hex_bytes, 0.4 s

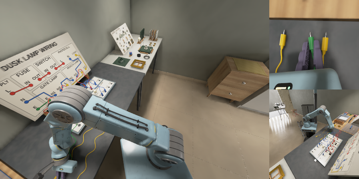R -381 663 -29, -8 66 -74, -99 1 11, 12. Base. Camera 677, 0 76 65, 100 0 0

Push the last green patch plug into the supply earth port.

92E8076E58086777DEFFF800800800
